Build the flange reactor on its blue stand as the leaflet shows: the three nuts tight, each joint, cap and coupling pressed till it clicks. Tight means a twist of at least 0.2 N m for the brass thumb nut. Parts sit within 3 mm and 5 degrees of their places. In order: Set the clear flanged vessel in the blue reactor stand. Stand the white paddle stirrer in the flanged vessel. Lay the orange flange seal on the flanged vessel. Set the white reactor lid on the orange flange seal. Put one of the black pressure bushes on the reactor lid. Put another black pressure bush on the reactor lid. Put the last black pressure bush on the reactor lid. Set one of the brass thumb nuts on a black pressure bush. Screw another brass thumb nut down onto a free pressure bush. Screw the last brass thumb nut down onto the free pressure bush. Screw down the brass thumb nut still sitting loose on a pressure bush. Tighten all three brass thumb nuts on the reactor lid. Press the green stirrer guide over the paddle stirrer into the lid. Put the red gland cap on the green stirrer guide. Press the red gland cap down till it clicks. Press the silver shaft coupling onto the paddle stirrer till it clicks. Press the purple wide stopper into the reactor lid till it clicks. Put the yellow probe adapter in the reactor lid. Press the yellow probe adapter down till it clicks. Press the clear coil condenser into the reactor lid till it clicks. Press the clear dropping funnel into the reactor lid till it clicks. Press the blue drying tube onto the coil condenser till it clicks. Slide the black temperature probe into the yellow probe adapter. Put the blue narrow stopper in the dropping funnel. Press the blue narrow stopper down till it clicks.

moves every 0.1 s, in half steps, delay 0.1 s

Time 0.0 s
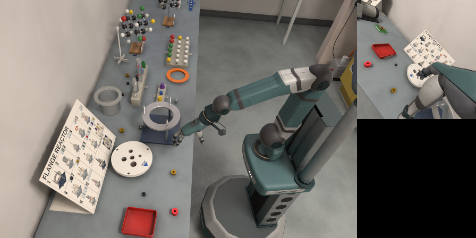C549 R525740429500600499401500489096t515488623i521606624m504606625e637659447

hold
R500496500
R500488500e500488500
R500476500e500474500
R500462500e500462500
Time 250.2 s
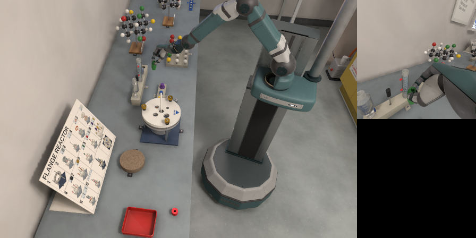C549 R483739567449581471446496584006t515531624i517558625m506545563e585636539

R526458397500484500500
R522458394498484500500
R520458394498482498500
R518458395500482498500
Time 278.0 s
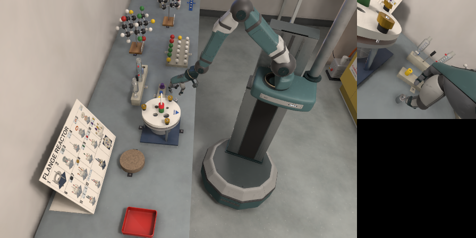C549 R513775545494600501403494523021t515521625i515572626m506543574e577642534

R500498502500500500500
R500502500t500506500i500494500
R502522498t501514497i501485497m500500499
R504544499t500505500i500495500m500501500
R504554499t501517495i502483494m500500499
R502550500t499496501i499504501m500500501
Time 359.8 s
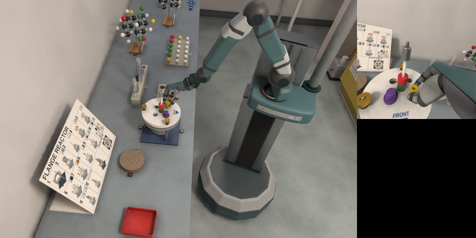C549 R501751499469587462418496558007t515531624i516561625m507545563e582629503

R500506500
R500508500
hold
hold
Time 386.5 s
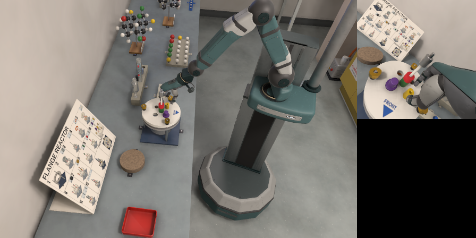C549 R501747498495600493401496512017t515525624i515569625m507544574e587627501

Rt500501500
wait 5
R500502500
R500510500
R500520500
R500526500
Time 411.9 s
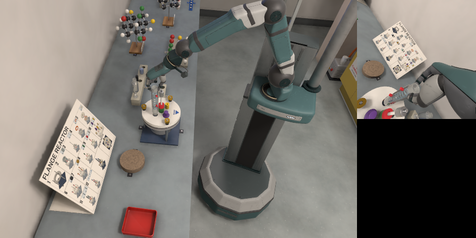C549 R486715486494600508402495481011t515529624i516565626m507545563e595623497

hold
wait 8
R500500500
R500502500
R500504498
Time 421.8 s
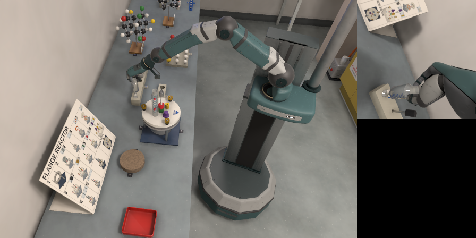C549 R455752542489593534402496482009t515529624i515562626m507544574e560654516

Rt500503499i500495498
Rt501510497i502490496m500500497
Rt501517495i502485494
Rt502518494i503484494m500500497
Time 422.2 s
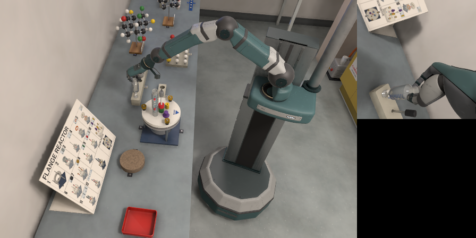C549 R455752542489593534402496482008t515529624i516560625m507544573e560655516

R500496500i503483494m500500497
R500492500m500500497
R500480498t501517495m500500497
R505470495m500500497
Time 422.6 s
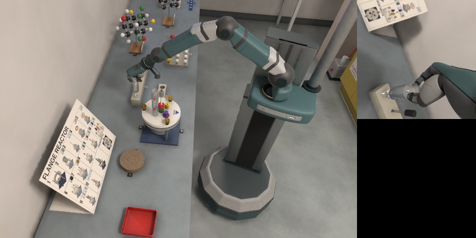C549 R455752542489593534402496482006t516531624i517560626m507544569e560654516

R510456487500498500500
R515446480m500500497
R525436467500496498500
R533430454500494498500t503517495m500500497
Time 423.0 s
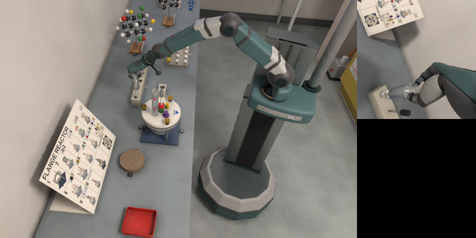C549 R457742539489593534402495480007t515530624i517560626m507544566e566646514

R541426443500492500500
R546428436500492500500
R551430431500490498500t502517495m500501499
R551436429500490498500
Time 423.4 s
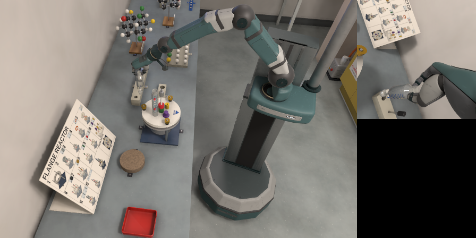C549 R466727528487593533403495474007t516530624i517560626m507544564e577633508

R551446431500490498500
R548458434500490500500
R546474434500490500500
R544486436498490498500
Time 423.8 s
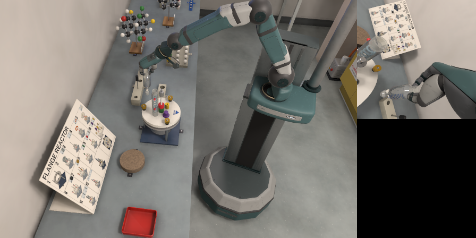C549 R476717514484593532406495467007t516530624i517560626m507545563e589625503

R541498441498490498500
R536508449500490500500
R529512458500492500500
R523510467500494498500
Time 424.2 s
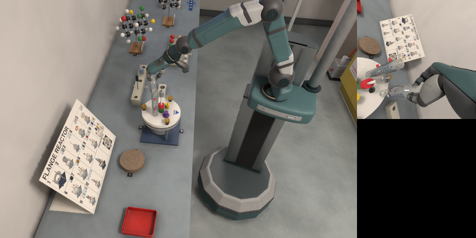C549 R484717503482593531408495460007t516530624i517560626m507545563e595622500

R513506480
R508502487500498500500
hold
hold
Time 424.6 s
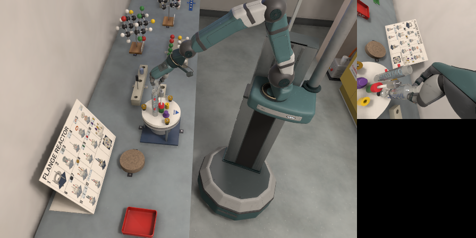C549 R487718499482593530409496458007t516530624i517560626m507545563e596622499

hold
R500510500
R500520500
R500522500
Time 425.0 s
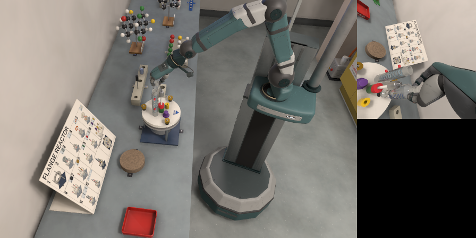C549 R487720499482593530409496458007t516530624i517560626m507545563e595622499

R500520500
R500516500
R502514500
R500508500
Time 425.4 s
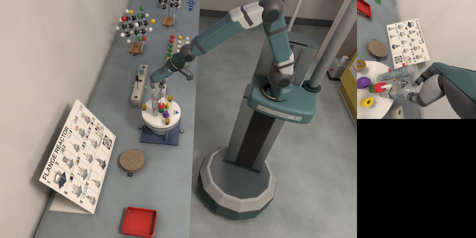C549 R487724499482593530409496458007t516530624i517560626m507545563e593623499

hold
hold
hold
R500500500492508497500
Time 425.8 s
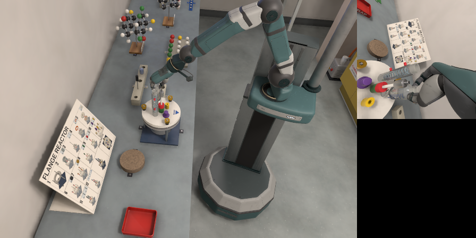C549 R487725499482593530409496458007t516530624i517560626m507545563e593623499

R500500502484518496500
R497500504481524495500
R497500504479524493500
R497500504481524493500
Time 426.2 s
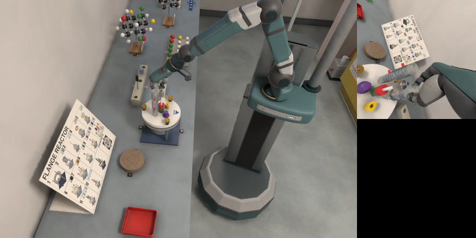C549 R487725499488597522405495470007t516530624i517560626m507545563e592624500

R499500504484520496500
Rt503517495
R500500500496504499500
hold
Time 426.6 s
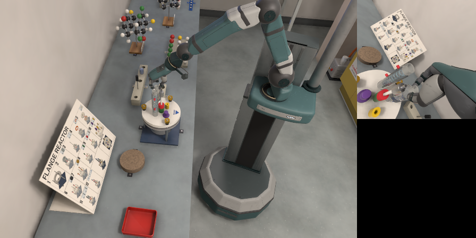C549 R487725499493599514402496482007t516530624i517560626m507545563e591624500

R500500500
hold
hold
R500508500t503524491i503477490
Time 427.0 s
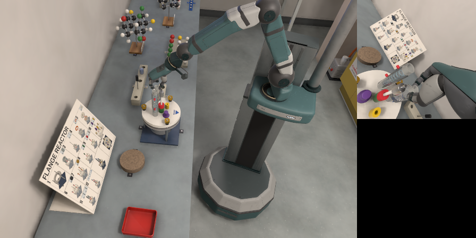C549 R487725499493599514402496482007t517530624i517560626m507545563e591624500

R500516500t503525490i503476489
R500520502t503526490i503475489
R502522502i503474489
R502530500500500498500
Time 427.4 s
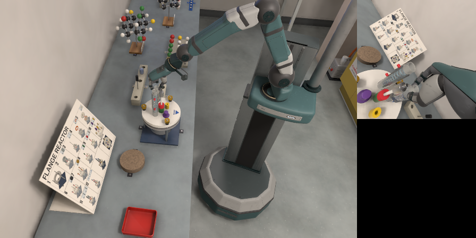C549 R487727500492599514402495482006t516532624i517560626m507545563e590625500

R500534500t502525491
R500534502
hold
hold
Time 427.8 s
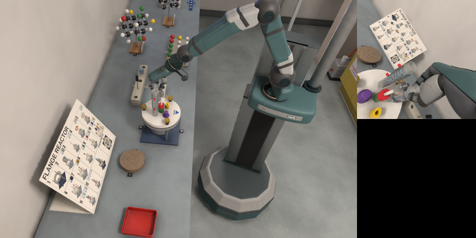C549 R487727499492599514402494482006t515532624i515560626m507545563e589625500

R500520502t502520493i504478491
R500508500t502516495i503481493
R500496500t502513496i503484494
R502486500t501512497i502486496
R502486500t501511497i502487496
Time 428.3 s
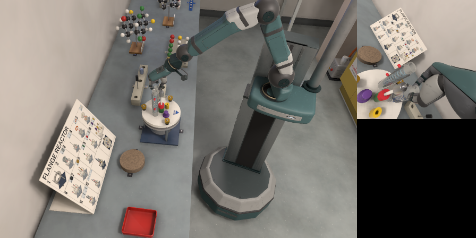C549 R487726499493599514402496482007t515531624i516560626m507545563e591625500

Rt501510497i502488496
Ri502488496
Rt500509498
Rt500507499i501492498
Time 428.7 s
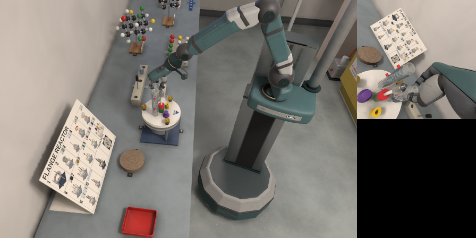C549 R487726499494599514402496482008t515530624i516561626m507545563e591624500

Rt500502499i500497499
R502490500t500499500i500501500
R500474500t500497500i500503500
R500458502t500495500i500505500
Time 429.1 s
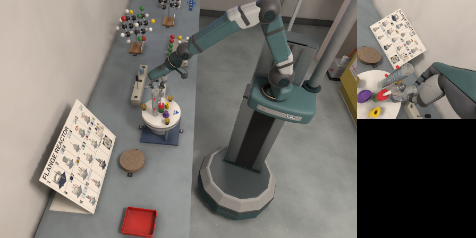C549 R487723499493599514402496482010t515528624i515563626m507545563e592624500

R499460510500504500500t500493499i500508499m500498503
R493476523498508500500t500497500i500506500m500499504
R483502546496516501500i500503500m499499509
R476524569492522501500t500501500m499499507
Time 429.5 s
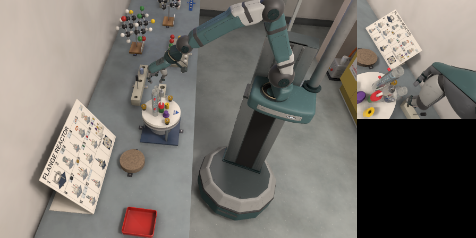C549 R485718504494599513401495488018t515524624i515570626m507543568e593623501

R473538589492528501500t500501500m500500506
R471542599490530502500
R471544603489532504500
R470544605489532504500
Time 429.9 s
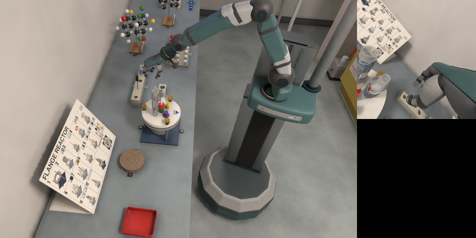C549 R479726523495600507401494509017t515524624i516570626m507543573e585628508

R472544605491530505500m500500501
R474544605491530505500
R474544605491530505500
R474544605491528507500
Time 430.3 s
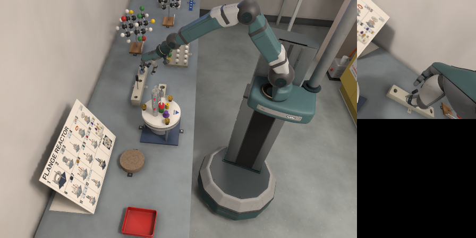C549 R473735543493600500405493531017t515524624i516570626m507543574e576636516

R477546604491528507500
R477546604491528507500
R477544604491528507500
R477544604491526507500
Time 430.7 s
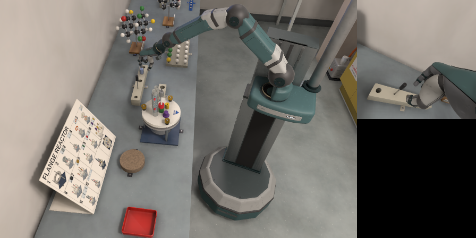C549 R467745564488599495414492550017t515524624i516570626m507543574e568647526

R478546604491526507500
R481546602491526507500
R481546600493524507500
R480542596493522509500
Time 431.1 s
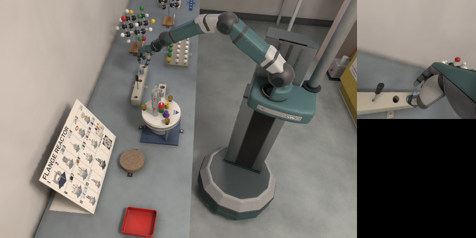C549 R462754585483598491425493565017t515524624i516570626m507543574e563662536

R484536579495518507500
R490524557495514505500
R496512530
hold
